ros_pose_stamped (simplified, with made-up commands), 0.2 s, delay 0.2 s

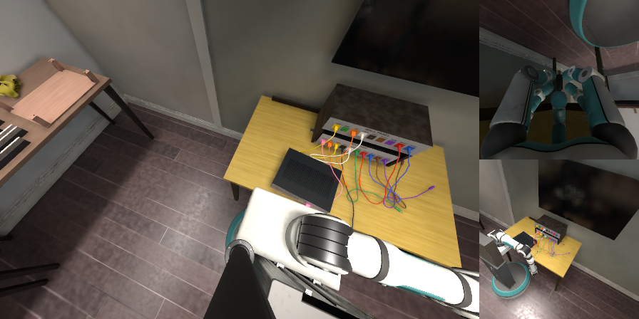R 193 -322 584, 44 52 -74, -2 82 57, 25, tips 0 -22 147, 21 -7 147, 11 15 147, 12 -17 93, -17 -6 147. Base. Camera -4 206 1638, 39 16 -91, 37 -93 0
pose: {position: {x: 0.1928, y: -0.3218, z: 0.5844}, orientation: {x: 0.056, y: 0.930, z: 0.291, w: 0.218}}
gripper: {position: 0.0254}
thumb: {thumb_x: 0.0000, thumb_y: -0.0224, thumb_z: 0.1468}
index: {index_x: 0.0213, index_y: -0.0068, index_z: 0.1469}
middle: {middle_x: 0.0111, middle_y: 0.0152, middle_z: 0.1468}
ring: {ring_x: 0.0122, ring_y: -0.0170, ring_z: 0.0931}
little: {little_x: -0.0171, little_y: -0.0062, little_z: 0.1466}
base: {forward: 0.0000, left: 0.0000, turn_left: 0.000}

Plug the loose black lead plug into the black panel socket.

pose: {position: {x: 0.1930, y: -0.3219, z: 0.5851}, orientation: {x: 0.056, y: 0.930, z: 0.291, w: 0.219}}
gripper: {position: 0.0206}
thumb: {thumb_x: 0.0000, thumb_y: -0.0222, thumb_z: 0.1467}
index: {index_x: 0.0212, index_y: -0.0068, index_z: 0.1469}
middle: {middle_x: 0.0041, middle_y: 0.0052, middle_z: 0.1427}
ring: {ring_x: 0.0120, ring_y: -0.0167, ring_z: 0.0936}
little: {little_x: -0.0050, little_y: -0.0012, little_z: 0.1416}
base: {forward: 0.0002, left: 0.0000, turn_left: 0.000}
